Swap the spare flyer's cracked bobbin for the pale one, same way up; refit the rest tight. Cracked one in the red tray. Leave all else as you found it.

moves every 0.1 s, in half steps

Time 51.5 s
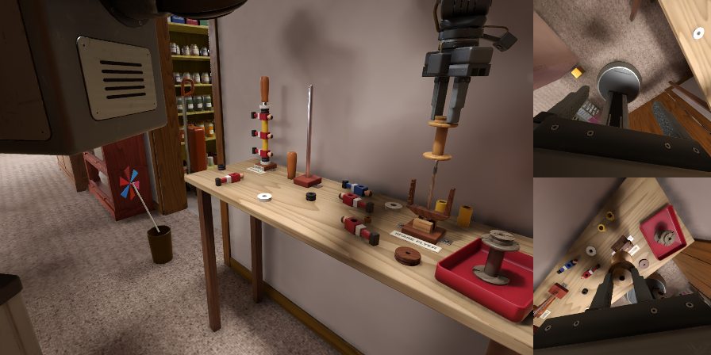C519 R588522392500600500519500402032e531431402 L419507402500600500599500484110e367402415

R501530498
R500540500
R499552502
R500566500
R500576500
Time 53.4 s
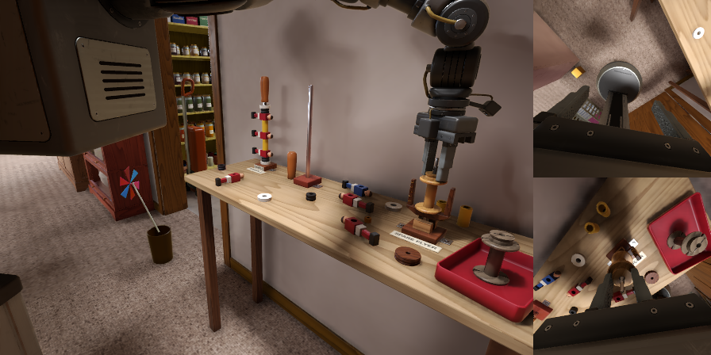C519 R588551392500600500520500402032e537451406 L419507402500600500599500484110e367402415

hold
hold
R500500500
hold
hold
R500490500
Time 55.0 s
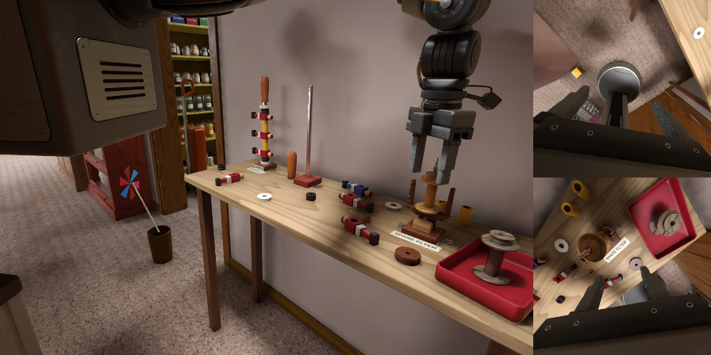C519 R576549377500600500520500402063e533448407 L419507402500600500599500484110e367402415

R457594449
R466600458
R476600471
R484588484e517572493
R492566493
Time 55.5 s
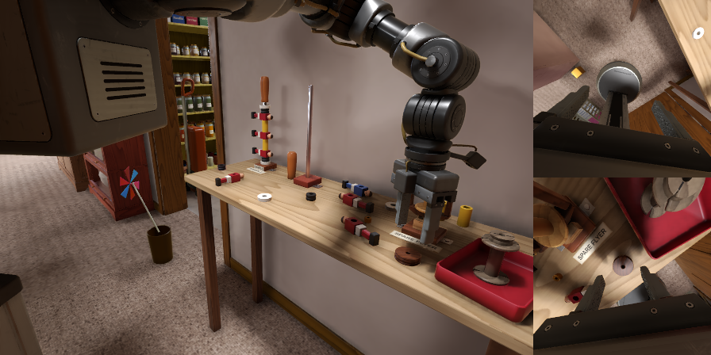C519 R568573367500600500520500402063e538469407 L419507402500600500599500484110e367402415

R496540499
R498518499
hold
hold
hold
hold
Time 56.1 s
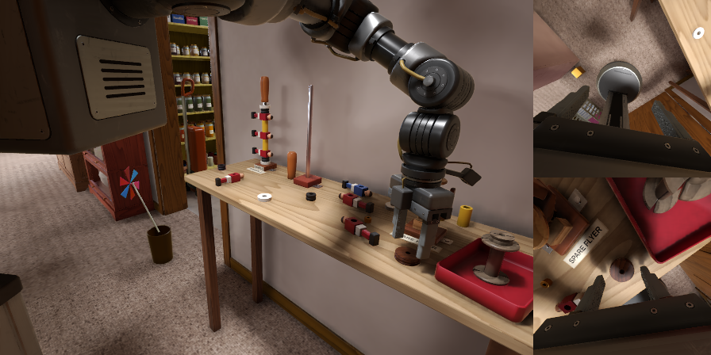C519 R568578367500600500520500402063e538473407 L419507402500600500599500484110e367402415

R500514500
R500528500
R498536499
R500530500
R498518499
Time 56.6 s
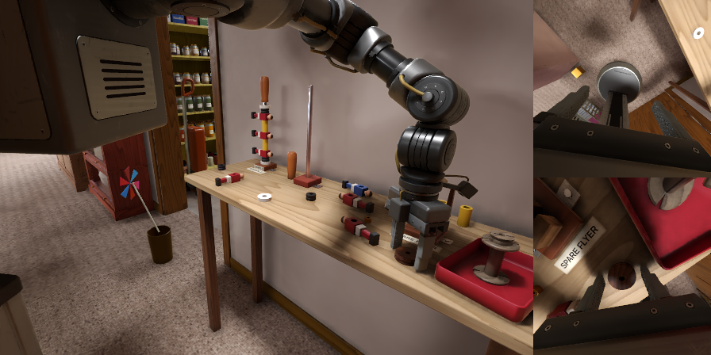C519 R568585367500600500520500402063e538478407 L419507402500600500599500484110e367402415

hold
R500500500
R500500500
hold
R500500500500500500460
R500500500500500500460
R500498500500500500460
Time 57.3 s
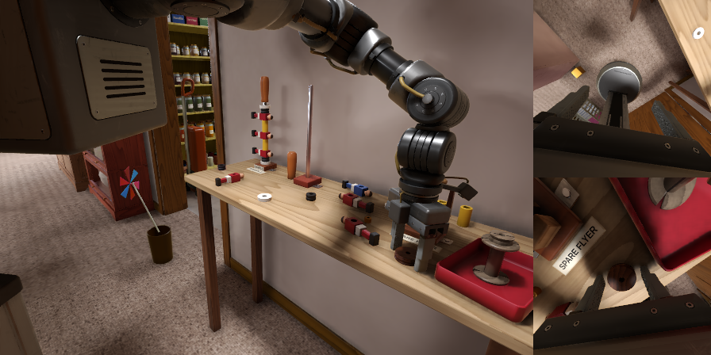C519 R568585367500600500520500402058e538479406 L419507402500600500599500484110e367402415

R498498499500500500460
R498500499500500500460
R500500500500500500490
R500500500500500500490
R500500500500500500490
hold
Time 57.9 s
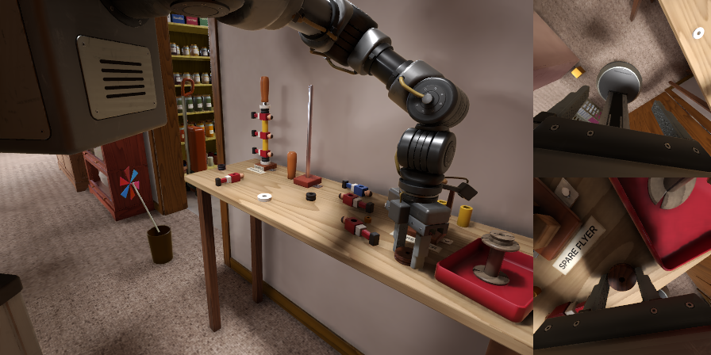C519 R568585367500600500519500402045e538479406 L419507402500600500599500484110e367402415

hold
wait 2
R500474500500496500500
R503446503500492500500
R507414509500486500500e495426507 Le498500499
R514396515500480500500
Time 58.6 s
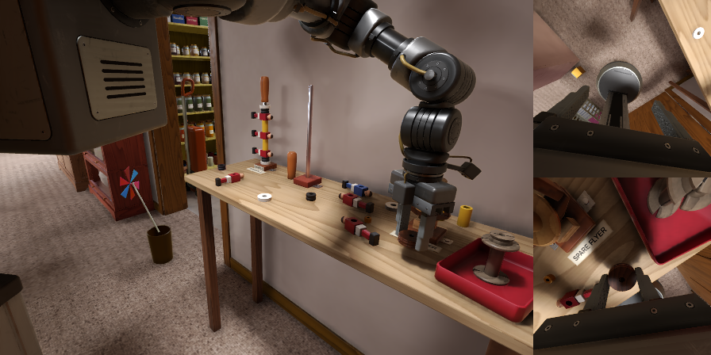C519 R569573368500600500526500404045e538472407 L419507402500600500599500484110e367402415

R522388527500476500500
R530392536500476500500
R537398545500476500500
R544400549500474500500
R548410557500474500500e486432491
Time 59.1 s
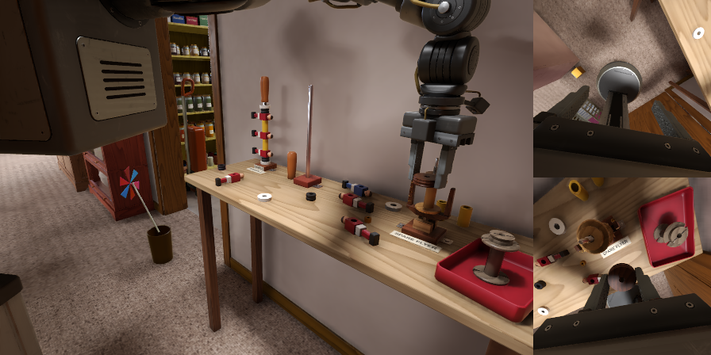C519 R577547378500600500547500412045e533451408 L419507402500600500599500484110e367402415

R553418561500476500500
R553438561500480500500
R547460555500484500500
R532492537502488501500
R517514519502492501500
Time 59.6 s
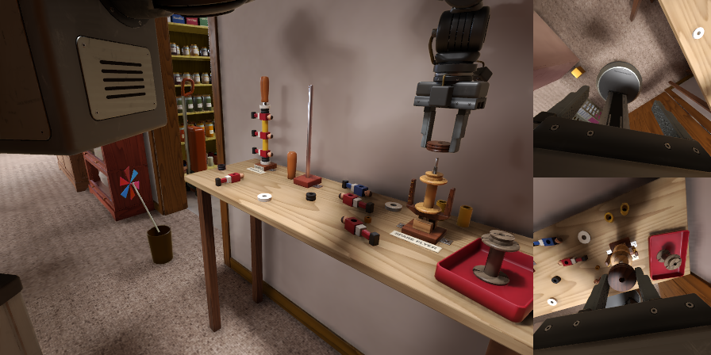C519 R588537391499600500559500419045e533442405 L419507402500600500599500484110e367402415

R504518506
hold
R497500501501500498500
hold
hold
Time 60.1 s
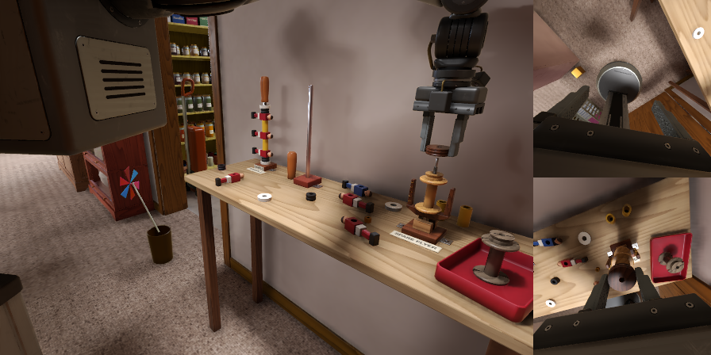C519 R588538392500600501560500420045e534444406 L419507402500600500599500484110e367402415

R503502499
R503506499
R501510498
R498512499
R498512499
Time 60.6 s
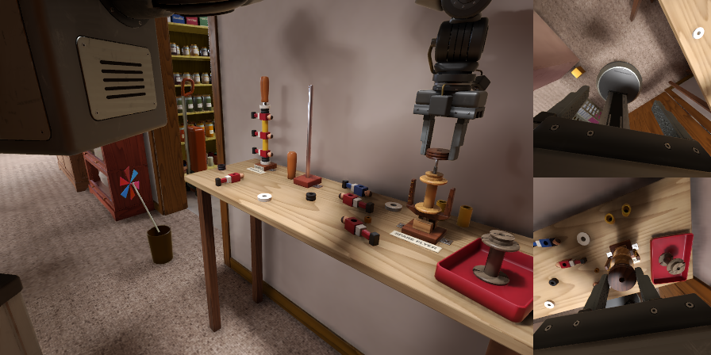C519 R588540391500600501560501420045e534445406 L419507402500600500599500484110e367402415

R500512500
R500512500
R500512500
R500510500
R500510500
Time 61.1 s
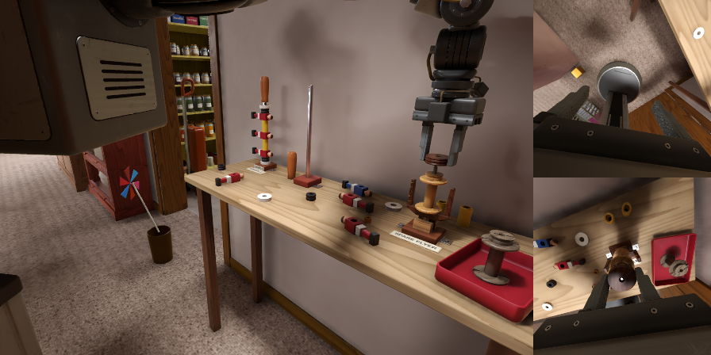C519 R588543392500600501560501420045e535448406 L419507402500600500599500484110e367402415

R500512500
R500512500
R500512500
R498512499
R500514500
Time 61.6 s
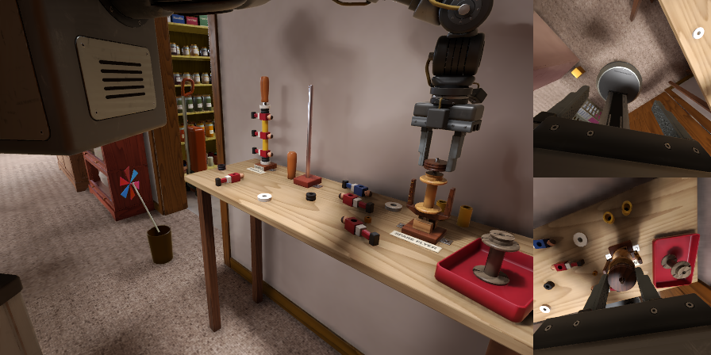C519 R588547391500600501560500420045e535450406 L419507402500600500599500484110e367402415

R500512500
R500508500
R500506500
hold
hold
hold
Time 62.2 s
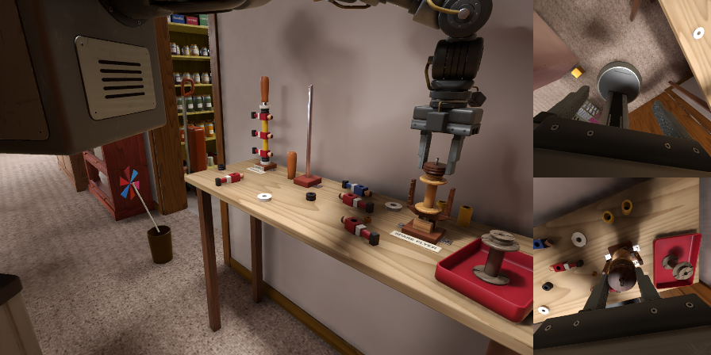C519 R588548391500600500560500420045e536451407 L419507402500600500599500484110e367402415

R500504500500516500500e501492496
R500504500500536500500
R500504500500570500500
R500504500500598500500
R500504500500614500500e510470484
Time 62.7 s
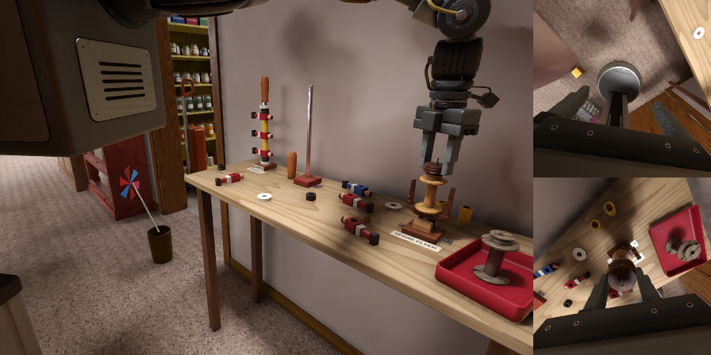C519 R588548392500600500521500402045e536448405 L419507402500600500599500484110e367402415

R500504500500618500500
R500504500500618500500
R500504500500618500500e511472481
R500504500500618500500
R500504500500620500500
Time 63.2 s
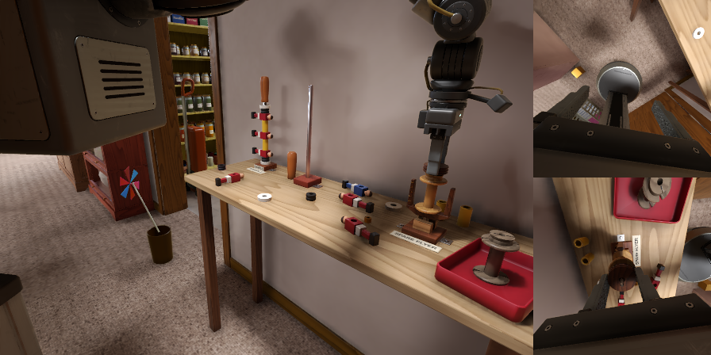C519 R588548392500600500428500430045e539440400 L419507402500600500599500484110e367402415

R500504500500618500500
R500504500500618500500e513474475
R500504500500618500500
R500504500500618500500
R500504500500620500500e516476472
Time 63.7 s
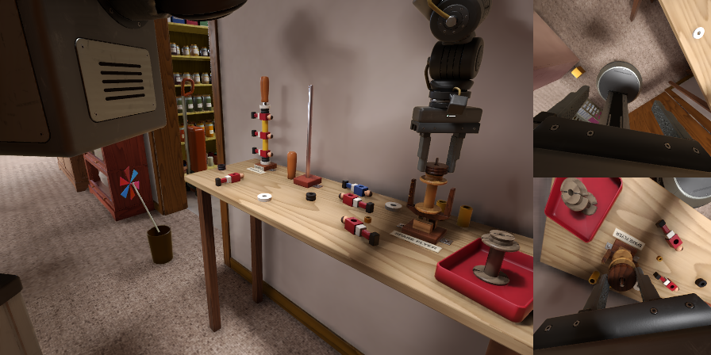C519 R588548392500600500403500524045e542434395 L419507402500600500599500484110e367402415

R500504500500620500500
R500504500500618500500
R500504500500618500500
R500504500500618500500e510492484
R500504500500616500500e503502499
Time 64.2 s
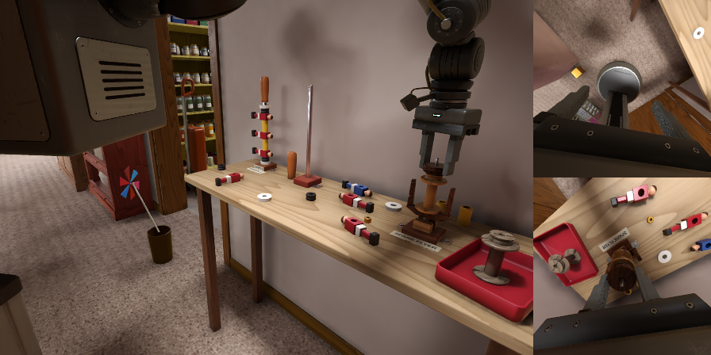C519 R588548392500600500471500596045e546430388 L419507402500600500599500484110e367402415

R500504500500618500500e502504501
R500504500500618500500e502504501
R500504500500618500500e502504501
R500504500500618500500e503500497
R500504500500618500500e503502499
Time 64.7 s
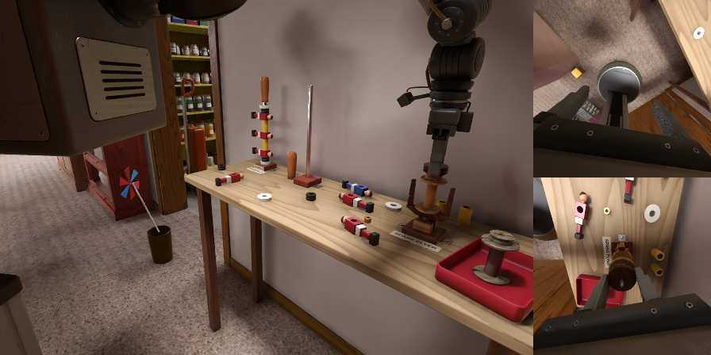C519 R588548391500600500566500575045e546430388 L419507402500600500599500484110e367402415

R500504500500618500500e503500497
R500504500500620500500e500502500
R500504500500618500500
R500504500500618500500
R500504500500610500500
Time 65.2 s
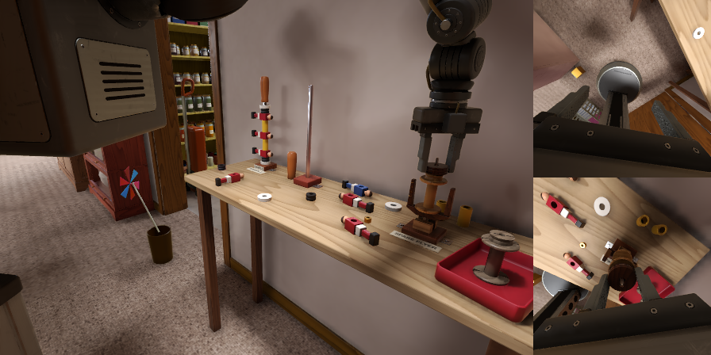C519 R588548391500600500599500483045e547429385 L419507402500600500599500484110e367402415

R500504500500572500500
R500504500500532500500
hold
hold
hold
R500500500
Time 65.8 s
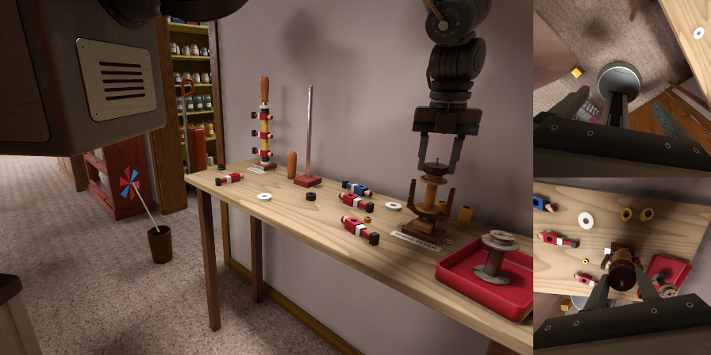C519 R588548391500600500588500453045e549428383 L419507402500600500599500484110e367402415

hold
hold
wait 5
R500500500500500500511
hold
hold
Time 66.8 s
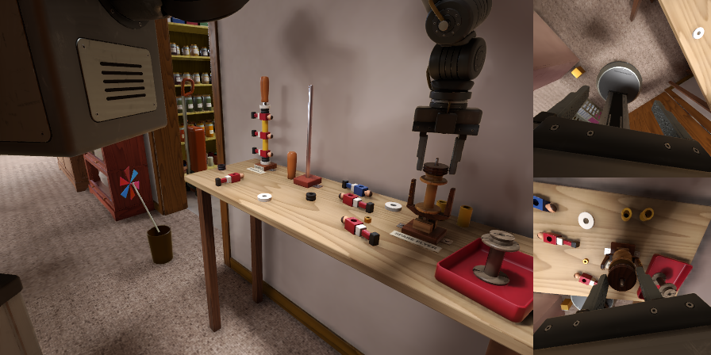C519 R588548391500600500588500453055e549428383 L419507402500600500599500484110e367402415

hold
R500500500500494500500
R500500500500470500500
R500502500500442500500
R500502500500412500500
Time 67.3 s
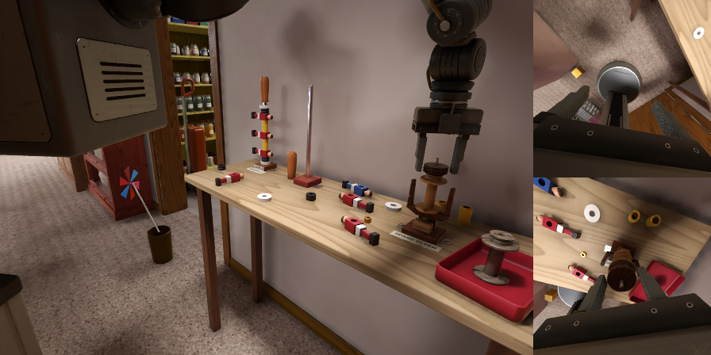C519 R588548391500600500597500478056e548428385 L419507402500600500599500484110e367402415

R498502499500394500500
R500500500500384500500
R498500499500382500500
R500498500500384500500
R498500499500384500500e488518523
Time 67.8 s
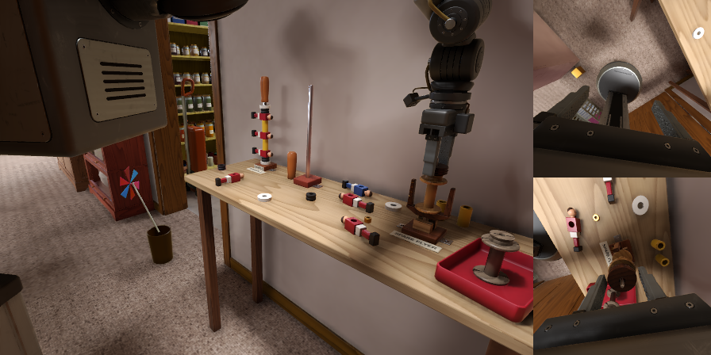C519 R588548392500600500572501570056e543433393 L419507402500600500599500484110e367402415

R500500500500384500500
R500500500500382500500
R500498500500382500500
R500498500500382500500
R500500500500384500500
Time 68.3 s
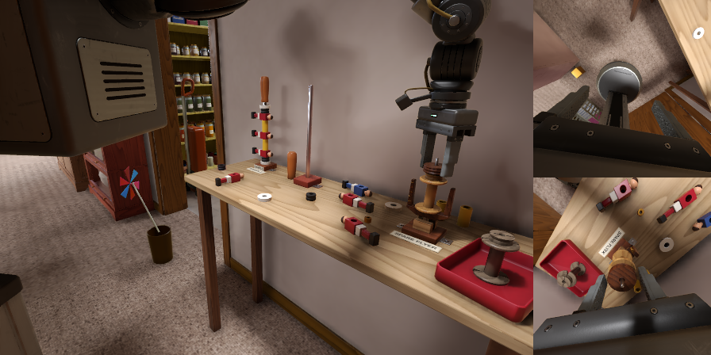C519 R588548392500600499478501598056e539439399 L419507402500600500599500484110e367402415

R500500500500384500500
R501500498500384500500
R500500500500384500500e493524514
R500500500500384500500
R500498500500382500500
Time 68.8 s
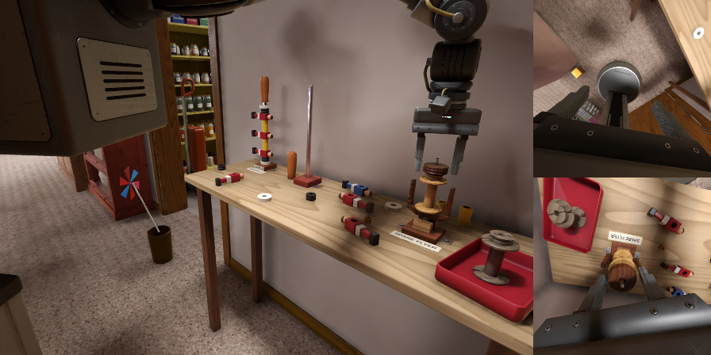C519 R589548392501600500406501533056e537446404 L419507402500600500599500484110e367402415

R500498500500384500500
R498500499499382502500
R500500500499384502500
R500500500500384500500e497524508
R500500500500384500500
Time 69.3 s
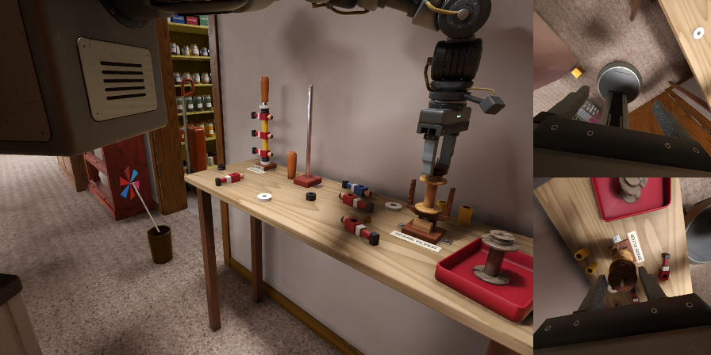C519 R589548392501600500422500437056e535454408 L419507402500600500599500484110e367402415

R499500497500384500500e499508502
R498500499500382500500e500502500
R500498500500382500500e504490495
R500498500500384500500
R500498500500384500500e503496497
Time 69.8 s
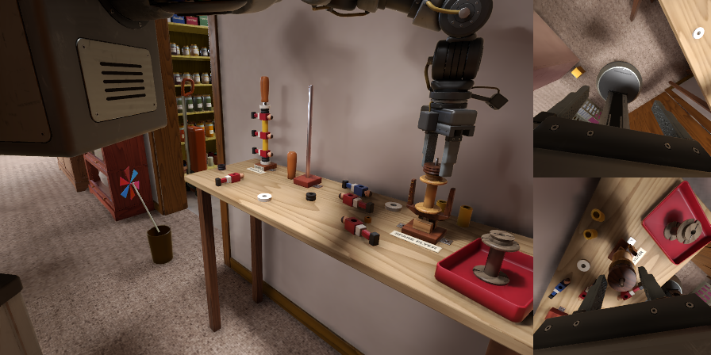C519 R588548391500600500512500401056e535455408 L419507402500600500599500484110e367402415

R498500499500384500500
R500498500500392500500e499506502
R500500500500432500500
hold
hold
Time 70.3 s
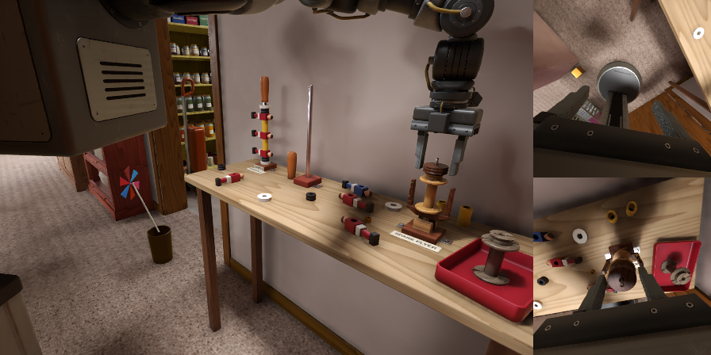C519 R588548392500600501567501425056e535456408 L419507402500600500599500484110e367402415

hold
R498500499500500500483
hold
hold
hold
R500500500500506500500
